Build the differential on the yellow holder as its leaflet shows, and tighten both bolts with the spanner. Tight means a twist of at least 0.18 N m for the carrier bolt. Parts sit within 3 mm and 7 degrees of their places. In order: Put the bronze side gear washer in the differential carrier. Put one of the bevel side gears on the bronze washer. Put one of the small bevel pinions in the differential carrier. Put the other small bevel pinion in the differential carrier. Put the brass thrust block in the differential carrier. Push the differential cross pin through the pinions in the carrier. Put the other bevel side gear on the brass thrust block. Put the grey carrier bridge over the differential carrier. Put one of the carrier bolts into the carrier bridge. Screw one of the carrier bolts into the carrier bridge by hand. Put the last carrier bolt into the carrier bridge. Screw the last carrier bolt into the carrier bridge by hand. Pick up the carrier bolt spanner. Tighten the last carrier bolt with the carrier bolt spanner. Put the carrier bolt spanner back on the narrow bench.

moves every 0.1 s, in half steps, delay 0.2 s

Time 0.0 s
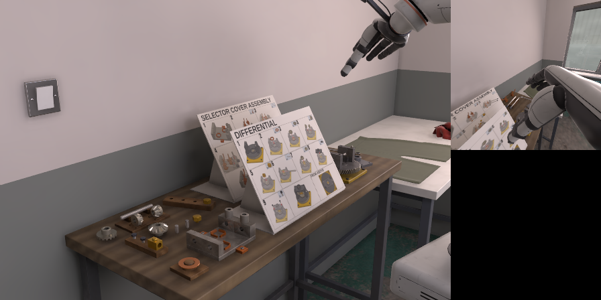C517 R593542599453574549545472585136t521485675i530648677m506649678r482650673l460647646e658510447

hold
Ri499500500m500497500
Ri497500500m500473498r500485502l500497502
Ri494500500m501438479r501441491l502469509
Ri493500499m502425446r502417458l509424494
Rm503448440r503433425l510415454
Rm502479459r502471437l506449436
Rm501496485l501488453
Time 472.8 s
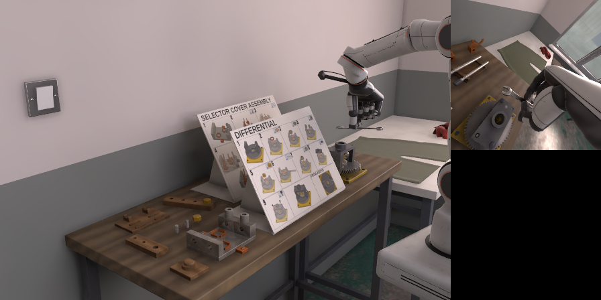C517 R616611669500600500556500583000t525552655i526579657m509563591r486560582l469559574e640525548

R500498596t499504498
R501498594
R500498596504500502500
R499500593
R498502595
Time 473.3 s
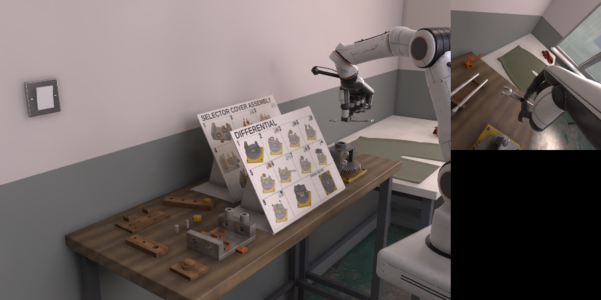C517 R616611696501600500556500583000t524552655i526579658m509563591r486560582l469559574e634536571

R499514593
R501530587502500501500
R500554566
R497574546
R499586522
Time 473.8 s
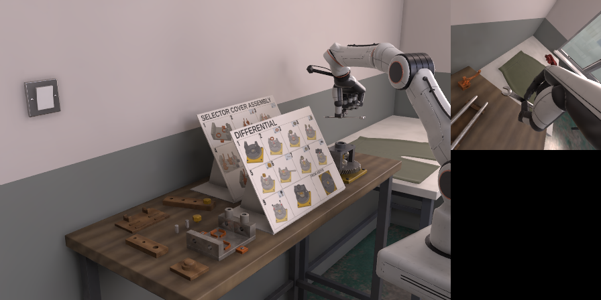C517 R616616721500600499556501583000t524552655i526579658m509563591r486560582l469559574e630557593

R501590507
R500592500
R498584499
R499560497
R500538496
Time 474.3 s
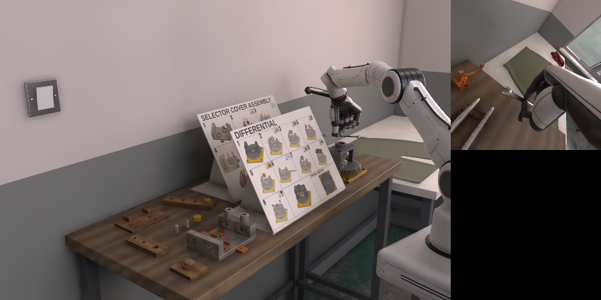C517 R616640726500600499556501583000t524552655i526579658m509563591r486560582l469559574e630563597

R499516497
hold
hold
hold
hold
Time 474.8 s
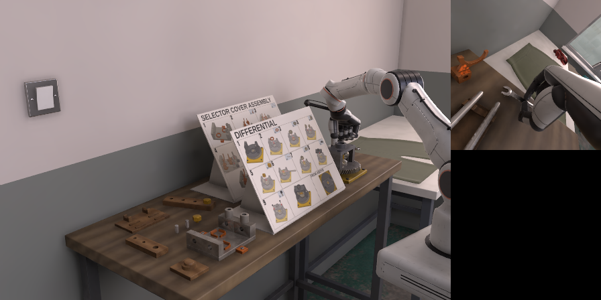C517 R616648726500600500556500583000t524552655i526579658m509563591r486560582l469559574e629564597

hold
R500496496
hold
R501496498
hold
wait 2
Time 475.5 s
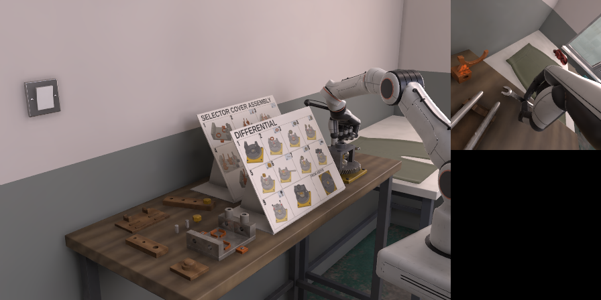C517 R616647725500600500556500583000t524552655i526579658m509563591r486560582l469559574e629563597

R499500497
R499504497
R502508496
R502508496
R501506498
R501506498
R502508496
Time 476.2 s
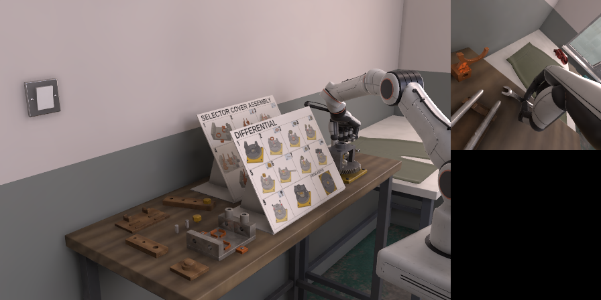C517 R616650725500600500556500583000t524552655i526579658m509563591r486560582l469559574e629564598

R502508496501502498500
R502508496
R502510496
R501496498
hold
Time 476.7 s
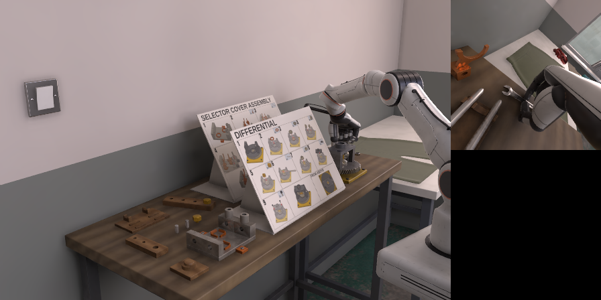C517 R616651725500600501557499582000t524551655i526579657m509563591r486560582l469559574e629564598

hold
hold
hold
hold
R499498497t500503499i501497499
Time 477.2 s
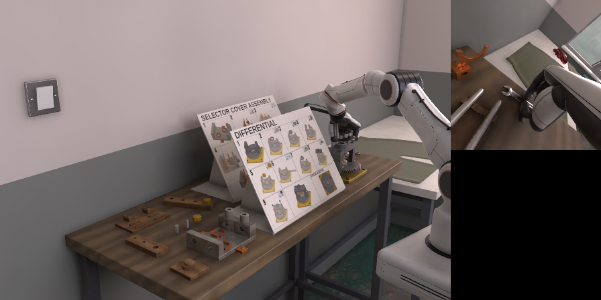C517 R616651725500600501557499582000t524551655i526579657m509563591r486560582l469559574e629564598

Rt500501500i500499500
Rt500499500i500501500
Rt500498500i500502500
Rt500497500i500503500
Rt500496500i499505500m500500502r500499502l500499502
Rt500492499i498510499m500499508r500500504l501497504
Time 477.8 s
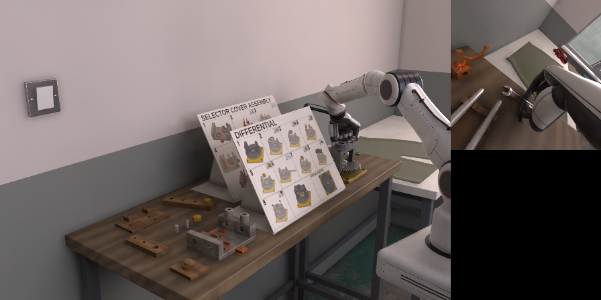C517 R616651725500600501557499582001t524549655i526581657m509563591r486560582l469559574e629564598

Rt501495499m500499510r500500505l500499503
Rm500500504r500500505l501497505
Ri500501500m500500503r500500505l501498504
Rm500500503r500500503l501498504
Rr500500503
